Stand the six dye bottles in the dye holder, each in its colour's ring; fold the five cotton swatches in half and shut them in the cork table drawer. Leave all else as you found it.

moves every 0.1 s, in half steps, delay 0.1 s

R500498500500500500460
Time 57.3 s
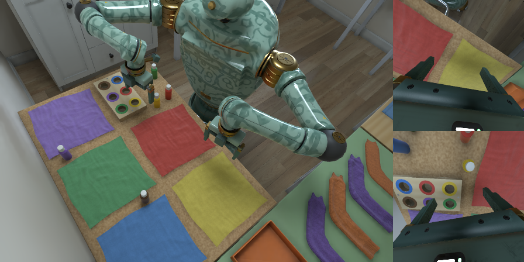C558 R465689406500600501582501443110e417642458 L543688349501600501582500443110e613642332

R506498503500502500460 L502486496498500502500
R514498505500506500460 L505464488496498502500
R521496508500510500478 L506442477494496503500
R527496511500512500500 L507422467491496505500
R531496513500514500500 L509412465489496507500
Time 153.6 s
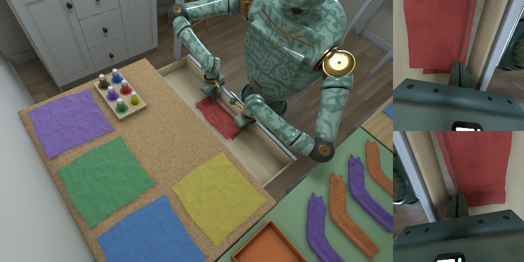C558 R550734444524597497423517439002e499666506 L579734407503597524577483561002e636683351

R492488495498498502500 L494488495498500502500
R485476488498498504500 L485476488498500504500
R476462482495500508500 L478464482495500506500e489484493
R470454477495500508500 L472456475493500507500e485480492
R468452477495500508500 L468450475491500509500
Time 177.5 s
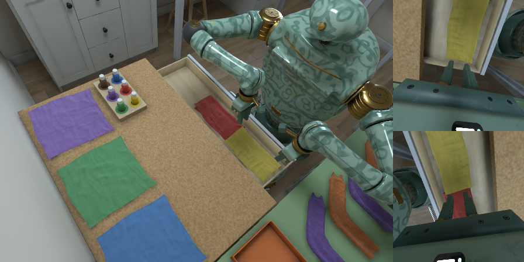C558 R571700390512598487421501438024e515646450 L603700349490598514578500562024e668653299

R498494498
L500500500
hold
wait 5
R496500498500500500512 L487496491496508500540
R488498497 L472494477492516499540
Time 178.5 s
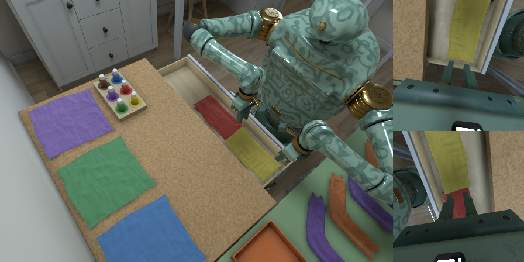C558 R570698390511599487421500438024e515644450 L602698348490599513579500561024e667652299

R480496496 L457490468488524497540
R478496494 L448488461484530494540
R477496492 L444488456482532496540
R477496494 L442488454484532496514
R478496494 L442488456484532496500
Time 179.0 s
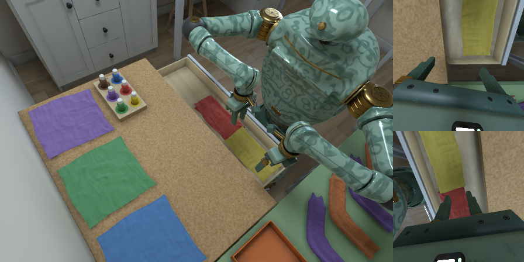C558 R564698388511599487421500438036e515643452 L589696338495600503592503539110e655647300

R478496494 L442488456482532496500
R477494494 L442486456482532496500
R477494494 L440486456484532496500
R477496494 L442488456484532496500
R477496492 L442490456482532498500
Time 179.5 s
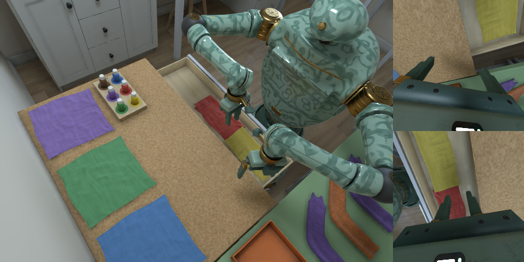C558 R558697386511599487421500438036e514642454 L573693325499599489600502509110e642639303

R479496492 L440492458482532500500
R478496494 L440496458482532500500
R478496494 L438502460482530504500
R477496494 L436506460483530508500
R477496494 L435508462483530510500
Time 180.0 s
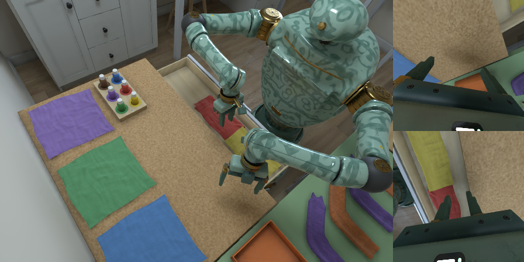C558 R552696384511599487421501438036e514641455 L556692313493596474598501478110e630634308

R477494492 L435512462481530512500
R478494494 L433512461481530512500e477526510
R478496494 L435512464481530512500
R477496492 L435512464481530512500
R477494492 L435512464483530510500
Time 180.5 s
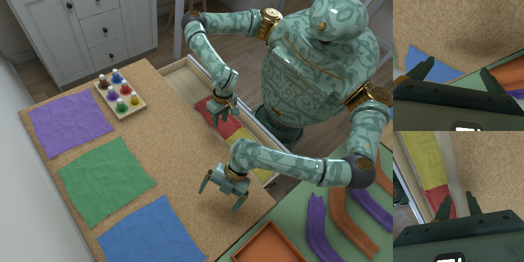C558 R544695381511599487421501438036e514640456 L536696301474588461586503449110e622640312

R478496494 L437510466483530510500
R478496494 L441510468483530512500
R478494494 L443510468483528512500
R478496494 L447512469485524511500
R478496494 L443518466489520511500
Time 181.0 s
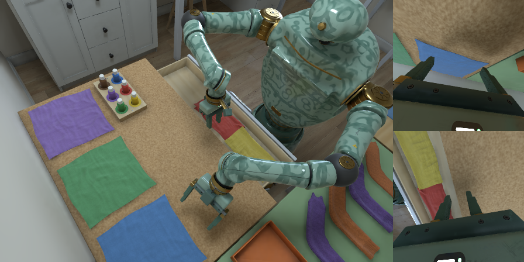C558 R539694380511599487421501438036e514640456 L521698292457580458570500429110e617645315

R482496494 L441522462493514509500
R486496495 L453522467495510508500
R490498497 L466516477497506506500
L483508488497504506500
hold
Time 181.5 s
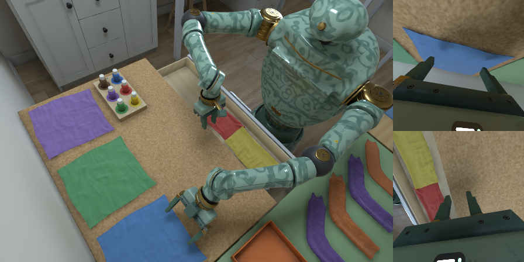C558 R534694378511599487421501438036e514639456 L509703284448575459562499421110e607653325

hold
hold
L502516502
L502532500
L500538500
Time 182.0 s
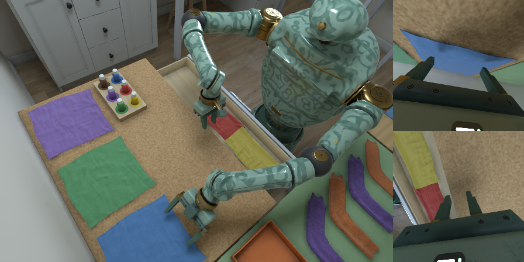C558 R535693378511599487421501438036e514639456 L509706284447574459562500421110e607654325

L500534502
L502524502
L502514500
L502510500
hold
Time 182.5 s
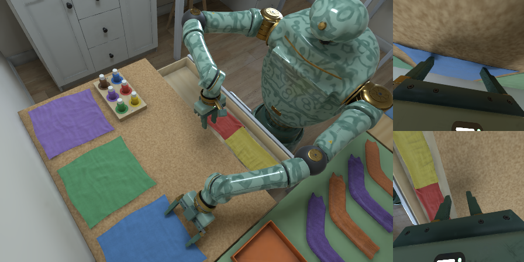C558 R535693378511599487421500438036e514639456 L509712284447574458562499421110e606658327

hold
L502510500502498498500
hold
hold
L511508509504500498500
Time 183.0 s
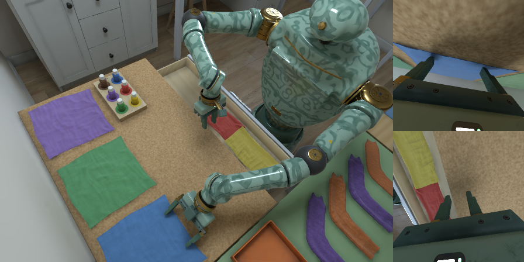C558 R535693378511599487421500438036e514639456 L509712284447574458562499421110e606658327

L522506518504500496500
L533506529507498493500
L543506536509498491500
L546506539509500491500
L546506539507500493500
